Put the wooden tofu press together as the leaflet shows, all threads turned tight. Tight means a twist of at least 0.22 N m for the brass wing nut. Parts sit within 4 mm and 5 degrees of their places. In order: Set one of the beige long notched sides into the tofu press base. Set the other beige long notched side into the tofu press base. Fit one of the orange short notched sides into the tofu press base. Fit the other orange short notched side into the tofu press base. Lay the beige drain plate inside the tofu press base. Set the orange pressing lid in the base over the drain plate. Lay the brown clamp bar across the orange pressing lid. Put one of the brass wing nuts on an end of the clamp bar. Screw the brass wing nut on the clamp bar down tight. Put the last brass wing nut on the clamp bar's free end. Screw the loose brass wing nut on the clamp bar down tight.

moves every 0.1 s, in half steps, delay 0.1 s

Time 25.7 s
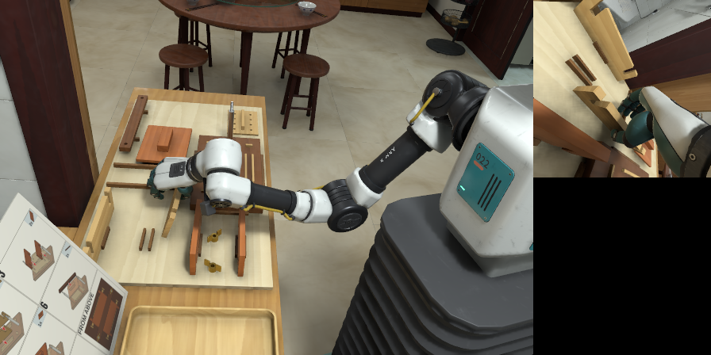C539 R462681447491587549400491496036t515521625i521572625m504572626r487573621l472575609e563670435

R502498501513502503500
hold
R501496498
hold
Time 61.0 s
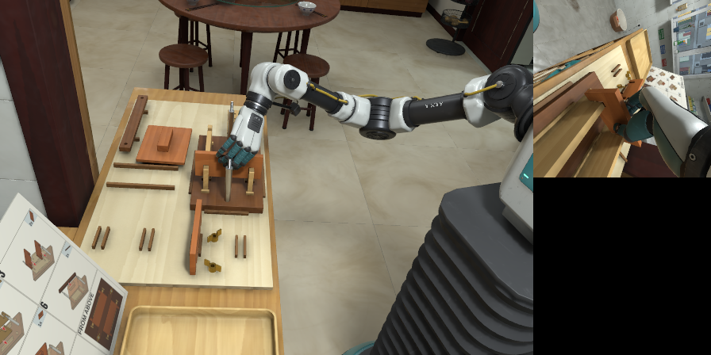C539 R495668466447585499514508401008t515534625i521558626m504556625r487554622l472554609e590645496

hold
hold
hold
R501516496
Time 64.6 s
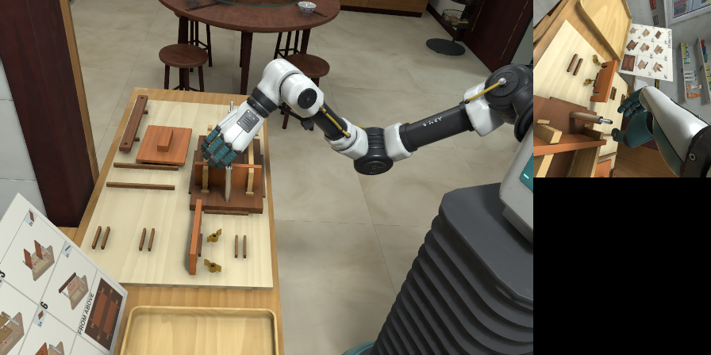C539 R490653449453584527458506409033t515523624i521570625m504570625r487571622l472573610e582657464

R488508453500542503500
R488508456500542503500
R488506456500540503500
R488508456500540503500
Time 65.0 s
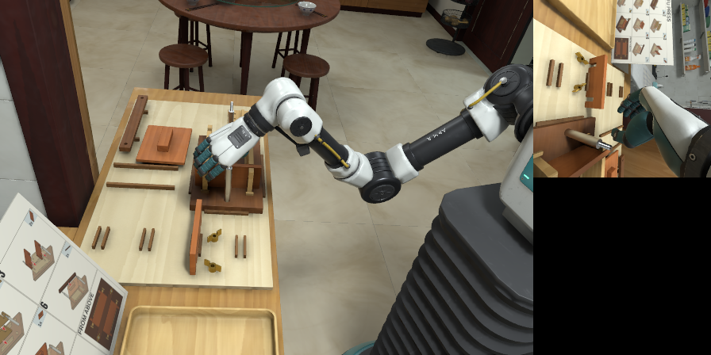C539 R487655441461584537437505422033t515523624i521570625m504570625r487571622l472573610e582659449

R487508454500540503500
R487508454500542503500
R485508456502540504500
R487508457502540504500
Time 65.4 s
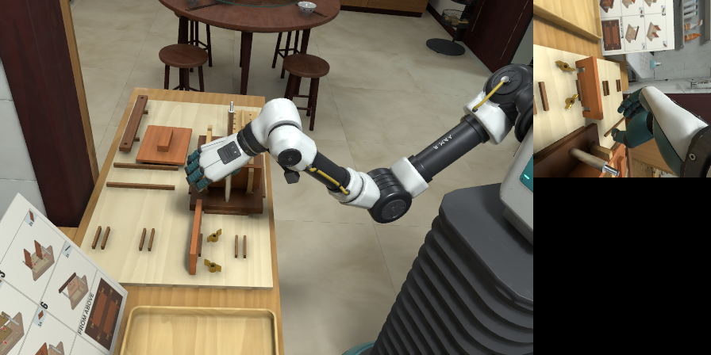C539 R485658432473584547416504445033t515523624i521570625m504570625r487571622l472573610e583656429

R487508457500540503500
R488506456499540504500
R485508456499540504500
R487510457500540503500
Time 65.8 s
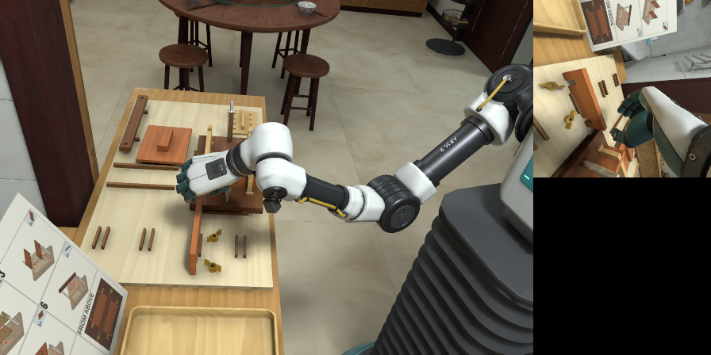C539 R482660424485584553405502470033t515523624i521570625m504570625r487571622l472573610e581650419

R485510459499540502500
R489518464499532502500
R494530476500522503500
R500532487
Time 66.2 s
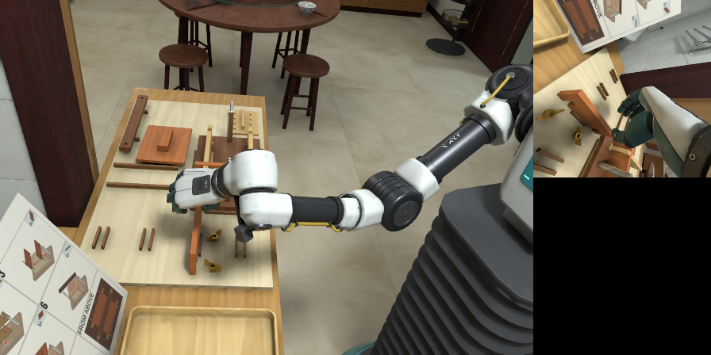C539 R479664417497584555400501494033t515523624i521570625m504570625r487571622l472573610e578642414

hold
R503500500499500502500
R503496500
hold
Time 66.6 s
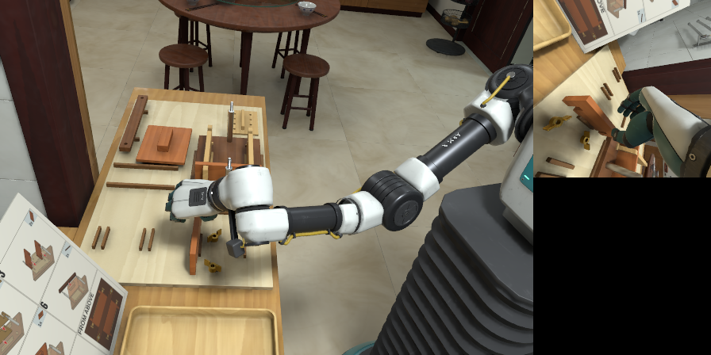C539 R479667416498584555400500497033t515523624i521570625m504570625r487571622l472573610e578643414

hold
hold
R506514502
R509532505501500498500
R509550505
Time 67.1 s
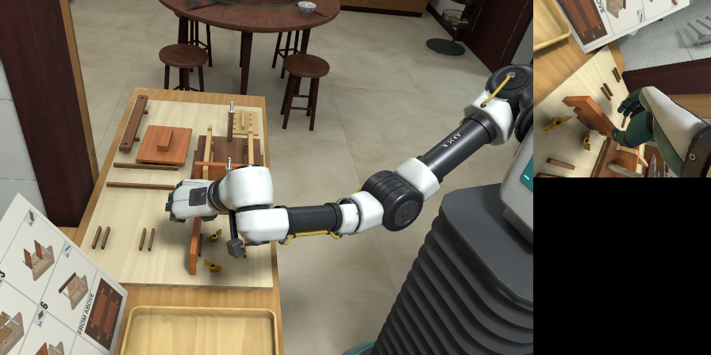C539 R480669416498584555400500497033t515523624i521570625m504570625r487571622l472573610e579644414

R506552502t500504500i500495500m500495500r500495500l500495500
R503546500
R503536500t500504500i500495500m500495500r500495500l500495500
R501516498t500499500i500499500m500499500r500497500
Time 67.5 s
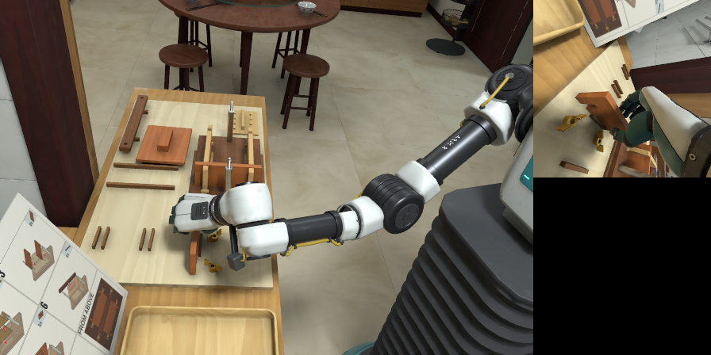C539 R480679417499584555400501497025t515526624i521566626m504566626r487567622l472569610e580646415

Rt500504499i500497499m500498499
Rt500503500i500499500m500499500
Rt500504500i500498500r500494500l500494500
R503496500i500497500m500496500r500495500
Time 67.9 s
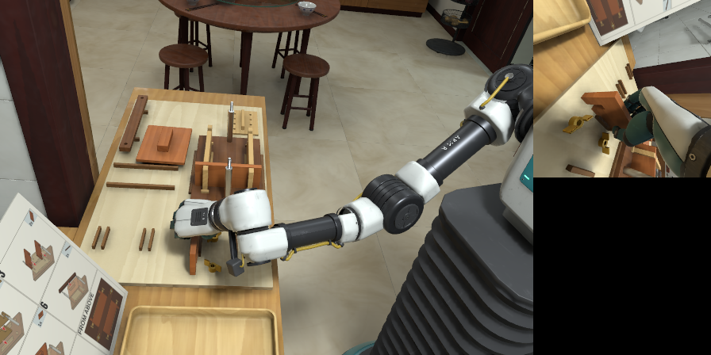C539 R480681417499584555400500497020t515529624i521564625m504564625r487565622l472567610e580647415

Rt500504500i500495500m500495500r500495500l500494500
Ri500495500m500495500r500495500l500494500
Rt500504500i500496500m500495500r500495500l500494500
Rt500503500i500495500m500495500r500495500l500494500
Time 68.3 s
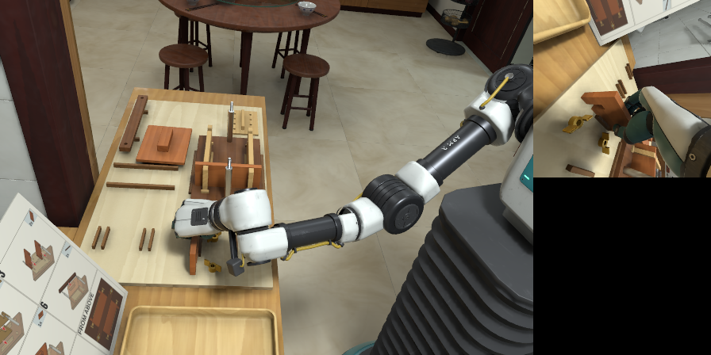C539 R480681417499584555400500497012t515533624i521559625m504559625r487558622l472559610e580647415

Rt500499500i500495500m500495500r500499500l500495499
Ri500495500m500499500
Rt500506498i500499499r500499499
Rt500511497i500498498m500500499r500498499
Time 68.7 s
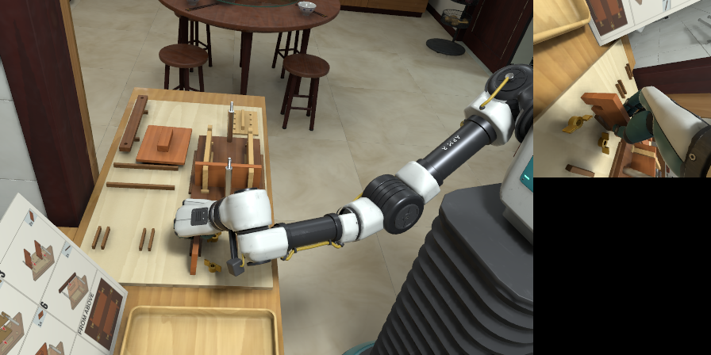C539 R480681417499584555400500497010t515531625i521555626m504556626r487556622l472553609e580647415

R504492498m500498499
R504470498r500499500
R501444498t500508498i500496499
R499412504502498501500
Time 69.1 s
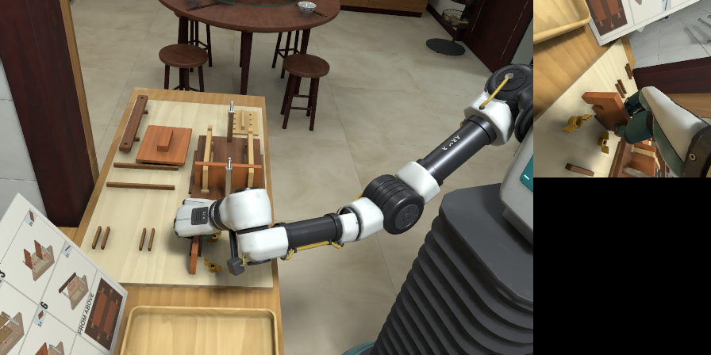C539 R480680417499584555400501497009t515533624i521557625m504556626r487556622l472553609e580647415

R495396515500492500500r501498499
R487400536500482500500
R476418559500472500500
R469450576500464500500
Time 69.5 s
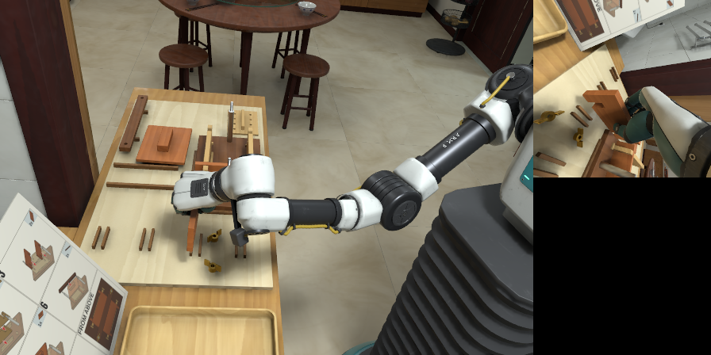C539 R478662420495584555400500491008t516534624i521557626m504556626r488555622l472553609e578644416

R464470585500460500500
R465488586500460500500
R467490585500460500500
R470490585500460500500
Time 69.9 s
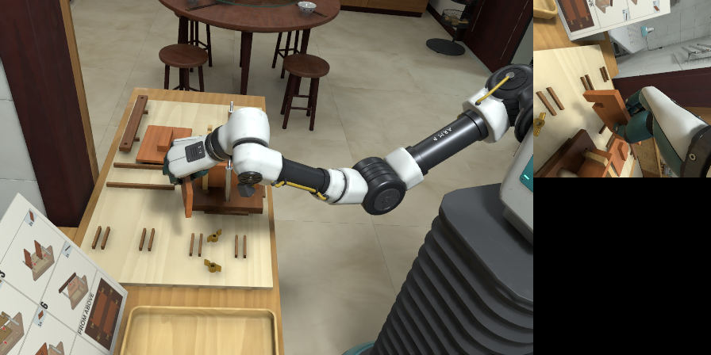C539 R471656436482584552406501466008t516534624i521557626m504556626r488555621l472553609e573645429

R475490584500460500500
R484492584500460500500
R492492583500460500500
R503492582499460502500
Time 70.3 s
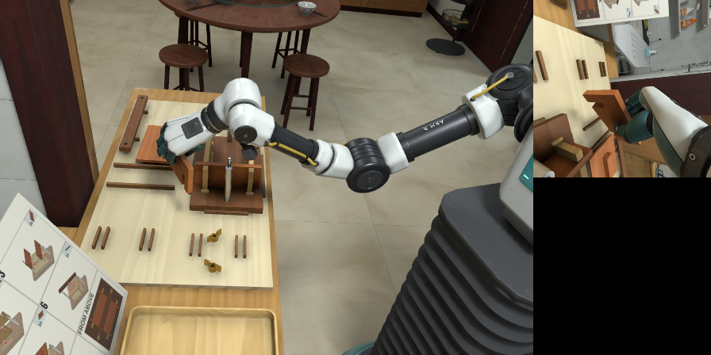C539 R464655455467583544421501439008t516534624i521557626m504556626r488555621l472553609e570645451

R513492580499460502500
R523490578498458499500
R530492576498458499500
R541492575498460499500
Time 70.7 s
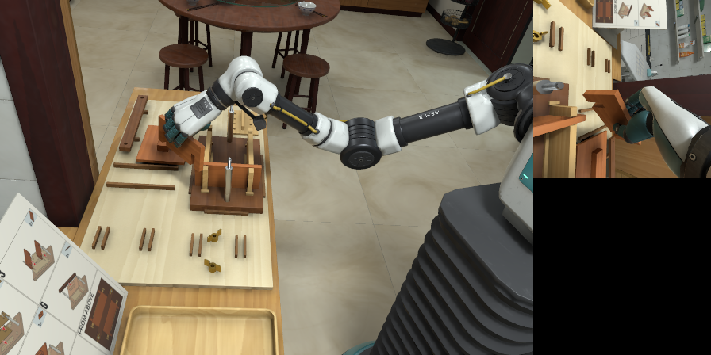C539 R466654468458583535437501422008t516534624i521557626m504556626r488555621l472553609e572644467

R551494573498460499500
R560490575500460500500
R565492574500460500500
R568492571498460499500
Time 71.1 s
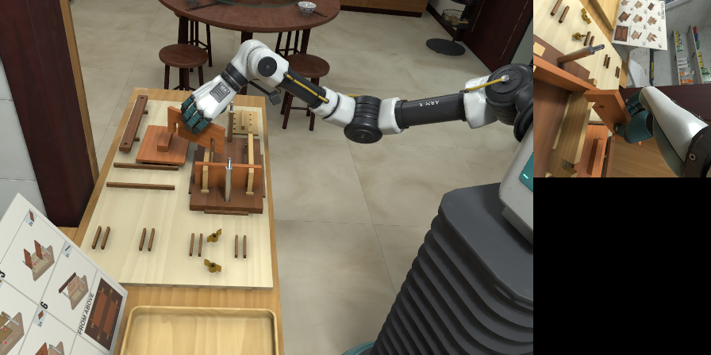C539 R475653484449583521464501407008t516534624i521557626m504556626r488555621l472553609e582638494

R571494571498458499500t500507498i499495498m500497498r499500500
R569492570498460499500
R565494569498462499500
R551502551498470499500
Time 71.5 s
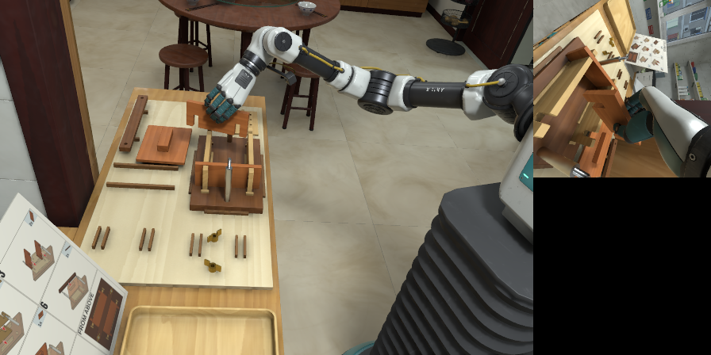C539 R488652498445583506491501400008t516534624i521557625m504556625r487555621l472553609e591627511

R535512536498480499500
R520512514
R509504505
R503498497501500498500
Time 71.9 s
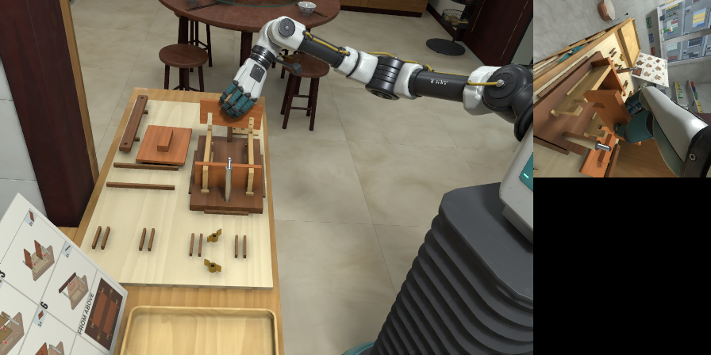C539 R494654504445584499503500400008t516534624i521557625m504556625r487555621l472553609e594624514

hold
hold
hold
hold
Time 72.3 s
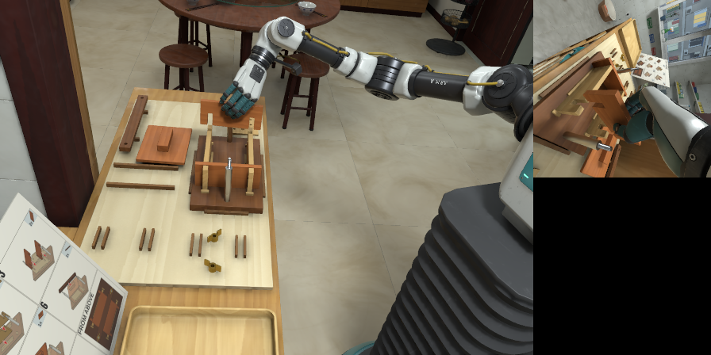C539 R494654504446584499503501400008t516534624i521557625m504556625r487555621l472553609e593625513

hold
R504498498
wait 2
R504496498t499507498m500498499r501499500
hold
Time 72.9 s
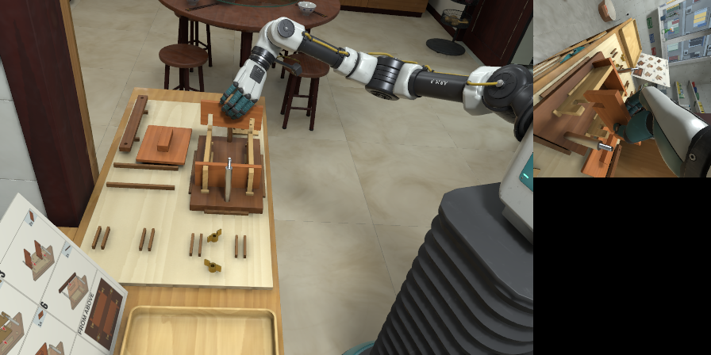C539 R494655504446584499503501400008t516534624i521557625m504556625r487555622l472553609e593625513

hold
R502498494507492501500
R501502493513484500500
R501508493510486501500
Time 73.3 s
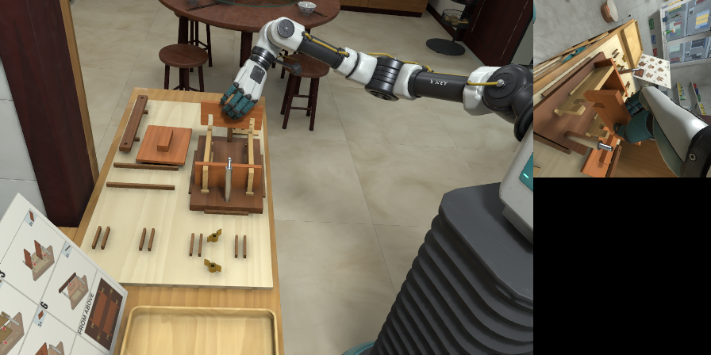C539 R494655503445584500508505400008t515534624i521557625m504556625r488555622l472553609e592626512

R501512496
R503516500
R503518500
R504532498
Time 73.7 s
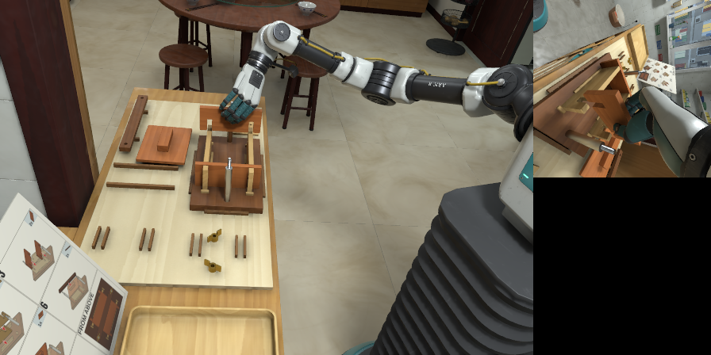C539 R494659503445584500511507401008t515534624i521557625m504556625r488555622l472553609e591627510

R504544498
R504542498
R503526497502500501500
R503514497
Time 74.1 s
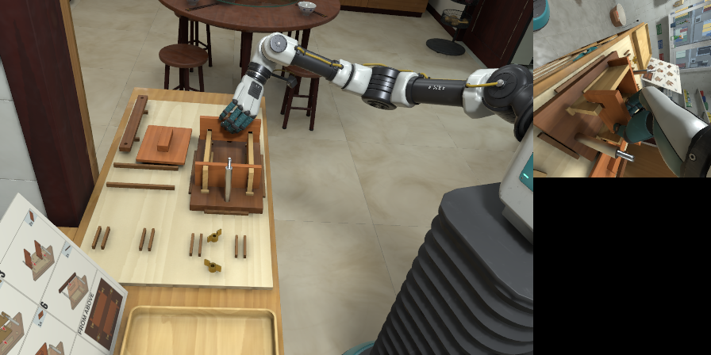C539 R494667503445584500511507401008t515534624i521557625m504556625r488555622l472553609e591630509

R503510497
hold
hold
R504496498
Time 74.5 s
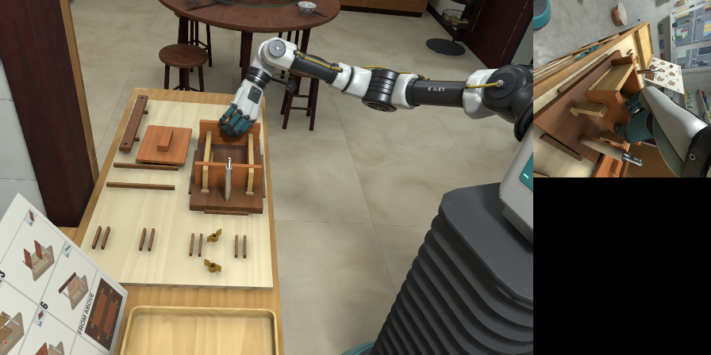C539 R494669503445584500511507401008t515534624i521557625m504556625r488555622l472553609e592631509

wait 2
R503514497
R503532497
R503538497499500502500
R504524498
